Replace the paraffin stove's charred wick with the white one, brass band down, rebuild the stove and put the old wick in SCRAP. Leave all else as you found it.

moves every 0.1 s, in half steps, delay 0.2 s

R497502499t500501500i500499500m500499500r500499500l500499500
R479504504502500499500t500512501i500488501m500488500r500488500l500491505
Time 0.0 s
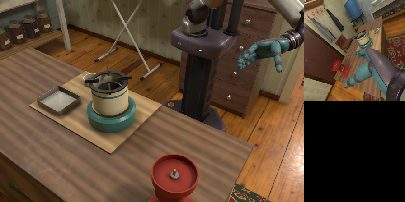C539 R583607428457536417413509549096t515488623i521606624m504606625r487607622l472604602e588556526

R455506509504500496500t500512501i500486501l500492504
R418508519510500493500t500514501i500487500m500488500r500489500
R386512528514498488500t500513500i500488500m500488500r500488500l501489503
R363514535518498487500t500513500i500488500m500488500r500488500l500487502
R352516539520498486500t500511500i500494500m500488500r500488500l500489501
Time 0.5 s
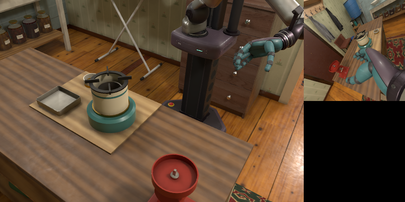C539 R573608431458540419413510549068t515506625i521587625m504590625r488590622l473591609e582551529

R348518541521498485500t500504500i500495500m500495500r500495500
R346518541521498485500t500502500m500496500r500496500
R345520540521498485500t500501500m500499500e438460560
R345518540521498485500t501511498i500494499m500496499e446466556
R345518540521498483500t500504500i500497500m500498500
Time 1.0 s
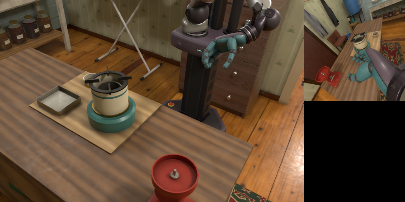C539 R545612438464555424414512549049t515515625i521578625m504579625r488579622l473580610e567542537

R345518540521500483500t500499500i500501500m500499500
R344518541520500486500
R345518540520498486500
R345520540520498486500
R344518538520498486500t500499500
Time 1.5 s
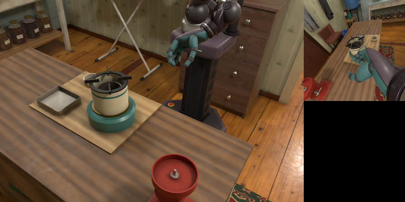C539 R512616447472569433414514550045t515517624i521577625m504577625r488578622l473580610e557538544

R343518539520498486500
R343518539520498486500
R344518538520498486500
R344520538521498485500e456506493
R344518538521498485500
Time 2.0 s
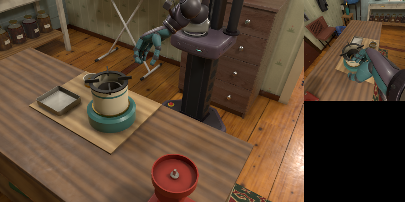C539 R486619454480579442415515551046t515517624i521577625m504577625r488578622l473580610e548538543

R343518539520498486500
R344522538520498486500
R346526537520498486500
R364536532516498487500e416524493
R393544527513498491500e423522503
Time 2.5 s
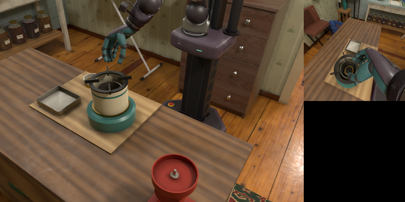C539 R454624463490588454416517552046t515517624i521577625m504577625r488578622l473580610e534543537

R430542517508500494500e445514510
R462530510
hold
R493508499
hold
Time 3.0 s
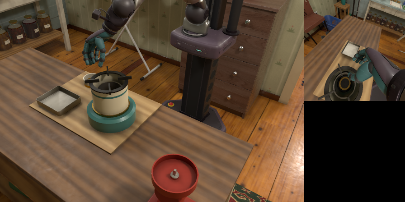C539 R443630466493591459417518553046t515517624i521577625m504577625r488578622l473580610e522548536

hold
hold
hold
hold
R496504497
R496506496
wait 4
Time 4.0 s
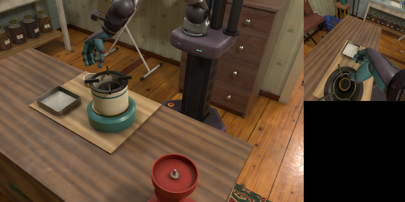C539 R443630466493591459417518553046t515517624i521577625m504577625r488578622l473580610e522548535

R496526497500498500500t500505500i500495500m500495500r500495500l500497499
R496550497500496500500
R496574497i500495500m500495500r500495500l500496500
R496582497t500503500i500496500m500495500r500495500l499495500
R496582497t500503500i500496500m500495500r500494500l500495500
R497574499t500503500i500496500m500495500r500495500l500495500
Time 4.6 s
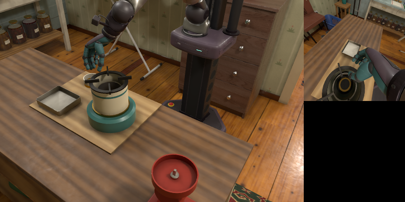C539 R442637465493591458416517551035t515521624i521572625m504571625r488573622l473575609e520550533

R497552499t500504500i500496500m500495500r500494500l500495500
R497532499t500504500i500496500m500495500r500494500l500495500
Rt500504500i500496500m500495500r500494500l500495500
Rt500504500i500495500m500495500r500494500l500495500
Rt500504500i500495500m500495500r500494500l500495500
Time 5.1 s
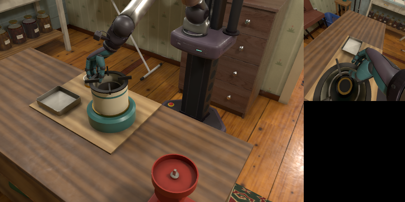C539 R442648465494591458416517551023t515527624i521565625m504563625r488563622l473567609e518553530

Rt500504500i500495500m500495500r500494500l500495500
Rt500504500i500495500m500495500r500494500l500495500
Rt499504500i500495500m500495500r500494500l500495500
Rt499505500i500495500m500495500l500495500
Rt500505500i500495500m500499500l500495500
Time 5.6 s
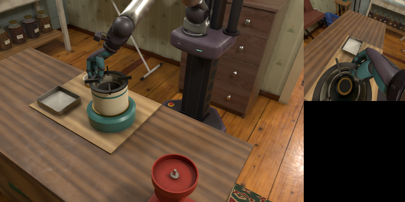C539 R442648465493591458416517551008t515533624i521557625m504555626r487553622l472558609e518553530

Rt500501500m500498499r500499499l500496500
Rt501507498i500497499m500496498r500497499l500495500
Rt502515495i499494497m500494497
Rt502520492i499491495m501493496
Rt502517493m501493496r501497499
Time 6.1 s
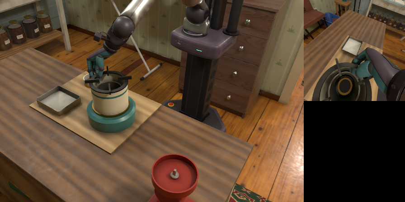C539 R442648466493591458416517551002t515536624i521553625m504554626r487550622l472551609e518553530

Rt501517494i500491496m501491496r501496498
Rt501516494l500499500
hold
hold
R498474496
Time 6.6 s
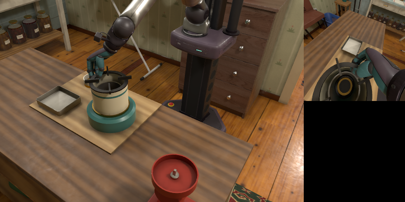C539 R442648466493591459416517551000t515538623i522552624m505553626r487550622l472549609e518553530

R498446496e522470531
R496410497e529460544
R497388499e530458550
R501376497e529458553
R506376490498498496500e529462548
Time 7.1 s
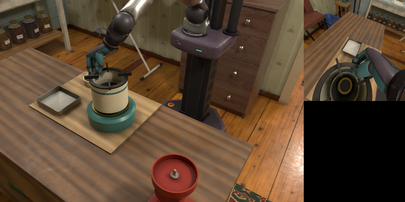C539 R442640465493591459416516551000t515538623i522552624m505553626r487550622l472549609e521550533

R529396468498492496500
R553426444499488498500
R578468418499484498500
R593504404500480500500
R600528396501480497500
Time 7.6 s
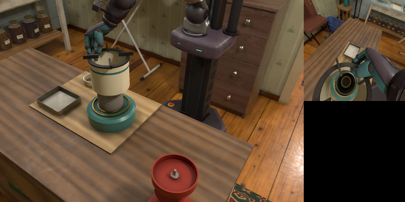C539 R447619460495591458414517548000t515538623i522552624m505553626r487550622l472549609e525546537

R603540392499478498500
R604544392499478498500e531514460
R605544393499478498500
R605546393499478498500
R602550395499480498500
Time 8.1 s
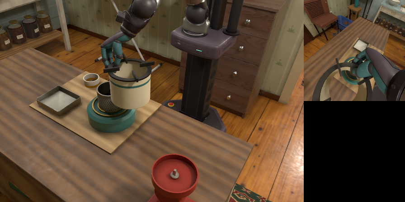C539 R469626438501591459408516534000t515538623i522552624m505553626r487550622l472549609e529550528

R590568408499482498500
R573586423499484498500
R548604449
R527616469e514530462
R512624485i499493497m500491495r501495498
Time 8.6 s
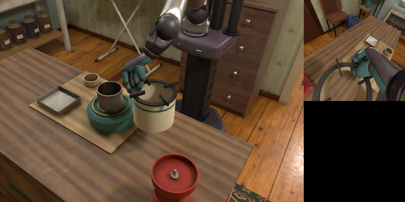C539 R486637422505591459404516524000t515538623i522552624m505553626r487550622l472549609e531558516

R504624494
R499610498
R496590500
R498564501
R498544501
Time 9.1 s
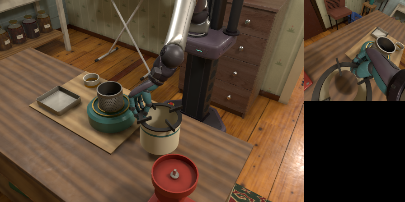C539 R488659420506591459404516523000t515538623i522552624m504553625r487549622l472549609e532567508

R500526500
R497514499
hold
hold
hold
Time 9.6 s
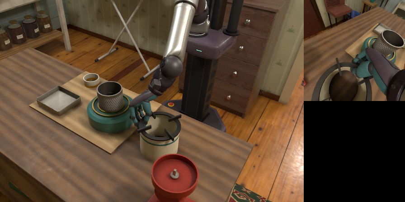C539 R489667420506591459404516523000t515538623i522552624m504553625r487549622l472549609e532569506

R497502499502500499500t500508498i499496499m500495498r501498499
R497500499t499500500i500499500m500499500r500500501
Rt500498500i500502500m500502500r500502500l500502500
R497500499t500497500i501504500m500504500r500503499l500505500
R497498499t500490500i500510500m500511499r499514499l499511500
R497496499t500480500i500519500m501516499r500525501l500525500
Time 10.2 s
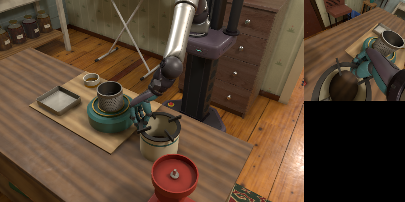C539 R488667420505591460404516523004t515536624i522554625m504555626r488551622l472550609e531569506

R497476499t500486500m501512499r500519500l500521500
R497452499t500494500i499510500m500510500e513462527
R493422504r500503499l501505500e513450538
R485404510499502498500e511442548
R468402530499508498500e502438557
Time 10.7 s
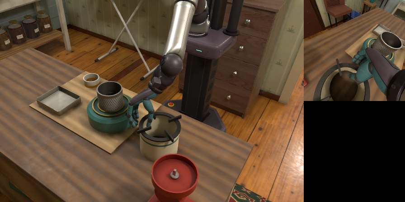C539 R488662420506591460404516523039t515519624i521573625m504573625r487574621l472575609e532566509

R448412548501512497500e496438563
R427436573501518497500
R412458589500522496500
R403478600500526496500
R398488605499528494500
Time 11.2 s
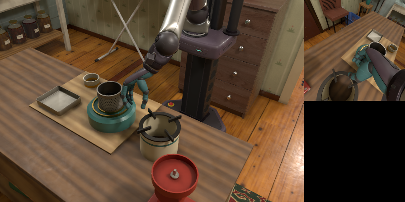C539 R481645428504591459406517529039t515520624i521573625m504574625r487575621l473577609e529557518

R396494606499528494500e481464556
R396496608499528494500e482468554
R396498606500526496500e483472551
R400504604502526495500
R416514587503522496500
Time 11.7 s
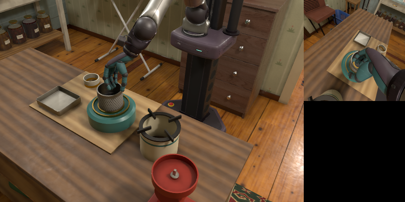C539 R461642448500591458413521545039t515520624i521573625m504574625r487575621l473577609e524552527

R435524566501518497500e473490536
R459522539
hold
R490508507
hold
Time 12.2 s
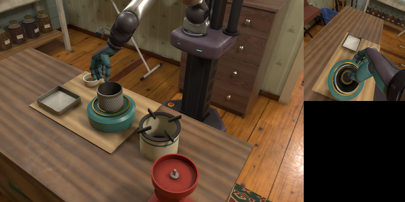C539 R448644463496591458420522556039t515520624i521573625m504574625r487575621l473577609e518552532

hold
hold
R496520497t500505500i500496500m500496500r500496500l500496500
R496538497
R497556499t500505500m500496500r500496500l500496500
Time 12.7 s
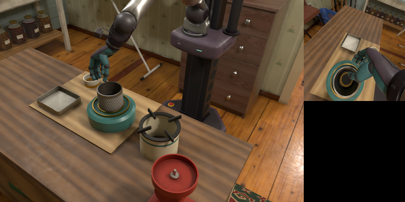C539 R447645464496591458420522556037t515521624i521573625m504573625r487574621l473576610e518552532

R497562499t500503500i500497500m500496500r500496500l500496500
R497562499t500503500i500497500m500496500r500496500l500496500
R498554496t500503500i500496500m500496500r500496500l500495500
R498538496t500503500i500497500m500496500r500496500l500495500
Rt500503500i500497500m500496500r500496500l500494500
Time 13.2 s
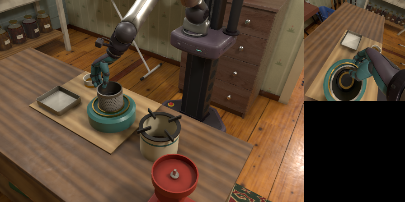C539 R447655464496591459420522556025t515527624i521567625m504567625r487567621l472569610e515556528

R497510499t500503500i500496500m500495500r500496500l500494500
Rt500498500m500495500r500496500l500494500
Ri500496500m500495500r500496500l500494500
Ri500496500m500495500r500496500l500494500
Ri500496500m500495500r500496500l500494500
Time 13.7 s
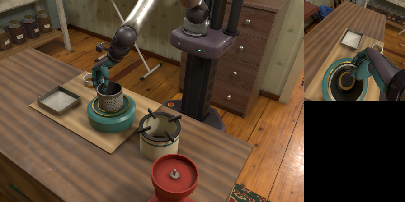C539 R447658464496591459420522556017t515528624i521561625m504558625r487560621l472558610e515557527

Ri500496500m500495500r500496500
Ri500496500m500495500r500496500
Ri500496500m500496500r500495500
Ri500496500r500495500
Ri500496500m500500499
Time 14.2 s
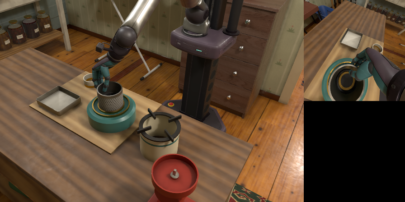C539 R447658464496591459420522556012t515527624i521555625m504552626r487554621l472553610e515557527

Rt500506499i500499499m500499499r500495500l500497500
Rt500510498i500498499m500497499
Rt501513497i500497498m501496499r500501500l500500499
Rr500499500l500498499
Rt501507498i500497499m500496498l500498500
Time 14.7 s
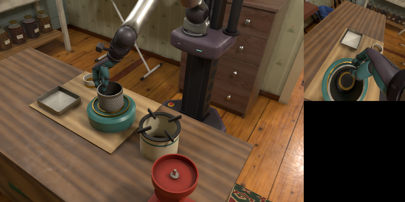C539 R447658464496591459420522556000t515535623i521550624m504551625r487549621l472551609e515557527

Rm500495498
hold
Rt500507498i499497499
Rt501508498i499496499m500495498
hold
Rt501509498m501494498
Ri500496499
Rt501510497
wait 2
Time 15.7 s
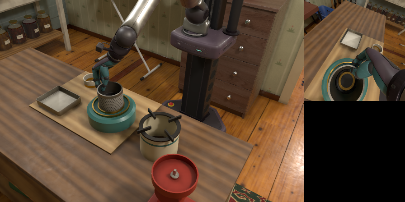C539 R447657464496591459420522556000t516536623i521550625m505550626r487547622l472549609e515557528

R498478496
R500450496
R504414496e530456543
R516398496499496498500e540448549
R548414494499490498500
R585446486500482500500
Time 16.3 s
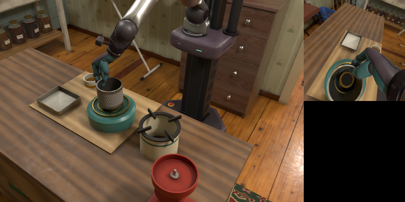C539 R448647463496591459420522556000t516535623i521550625m505550626r487547622l472549609e518553531

R617488484502476499500
R633520480502472499500
R642540480502472499500
R644548479500472500500
R644552479500470500500
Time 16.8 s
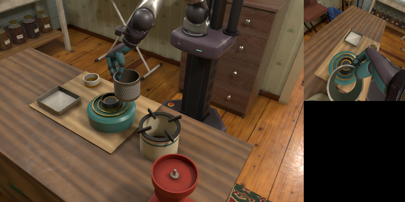C539 R469643461502591459413522544000t516535623i521550625m505549626r487547622l472549609e527546536

R642556480499470498500
R625570482501474497500e548494489
R605588486501478497500e542504472
R573606490e532520453
R544614494500490500500e522530442
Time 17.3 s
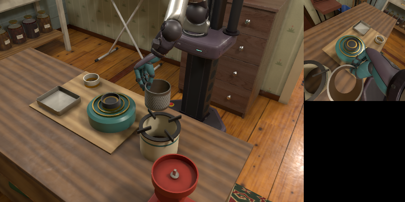C539 R496655457510591460406522527000t516535623i521550625m505549626r487547622l472549609e535545533

R520606499
R506590499
R502566499
R500546500
R500528500
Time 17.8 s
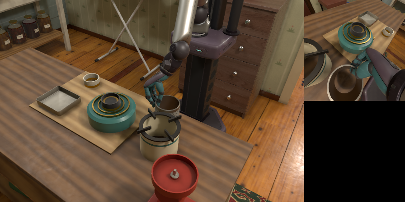C539 R502673456511591461405522523000t516535623i521550625m505550626r487547622l472549609e537552522

R497514499
Rm500494496
hold
hold
Rt500505499i500498499m500497499
Rt500499500i500501500m500500501
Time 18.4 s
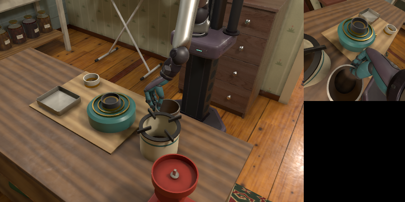C539 R502676456511591460405522523000t516535624i521550625m504549626r487547622l472549609e537554520

R497502499t500498500i500503500m500502500r500502500l500502500
R497496499t500496500i500505500m500504500r500505500l500505500
R497476499t500490500i500512500m500517500r499516500l499511500
R496452500t499478500i500523501m501526500r500524501l499525500
R491426500500502500500t499470500i500527501m500534499r499534500l500532501
R483410497501504502500t500466499i500536501m500534500r501539500l500536496
R462406496500508504500i500529500m500525501r501532499l501524494
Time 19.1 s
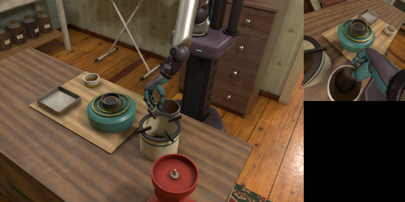C539 R502672456511591460405522523038t515517624i521569626m505572626r487568622l471569610e536551524

R437412496502512508500t500487499i500517498m500517500l502513494
R409434497502518513500i500508498m500508499l501508496
R386456497504522516500l500506497e496498504
R370476496503526519500e493510486
R363488495503526519500e487520475
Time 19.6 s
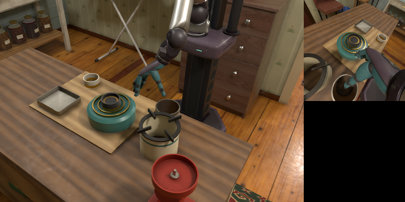C539 R492655456504592461406517530096t515487623i521603625m504606626r487606622l473601604e534547530

R361496496504528521500
R367502498504526521500
R386512497502522517500
R414522498502516513500
R447522497
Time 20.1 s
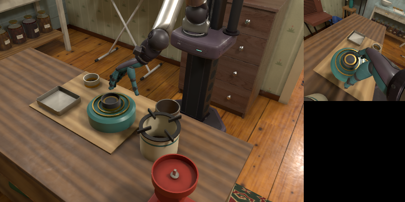C539 R466653456486592464412504547096t515488623i521604625m504606625r487606622l472604602e529554523

R472516498500506504500
hold
hold
hold
hold
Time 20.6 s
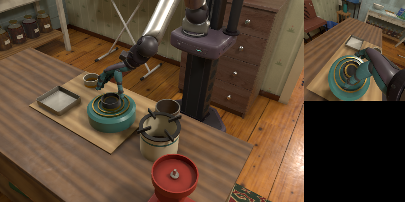C539 R457656456479591465414500552096t515488623i521604625m504606625r487606622l472604602e527557519

R496524497t500516502i500488501m500488500r500488500l500491505
R496544497
R496560497i500489500m500489500r500489500l500491504
R496560497i500491499m500488500r500488500l500491503
R497546499i500491500m500489500r500489500l500491502
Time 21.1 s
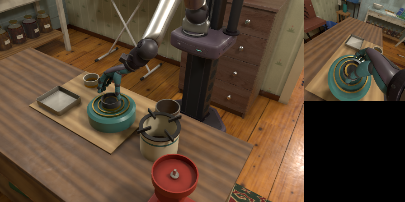C539 R457660455479591465415500552075t515503626i521591626m504594626r488594622l472595607e526559517

Rt499490499i500501500m499500500r500495500l500495501
Rt499499501i500500501m500502500r500499500
Rt499507501i500497500m500500499
Rt500513501i500494500m500497500
Ri500494500m500497500
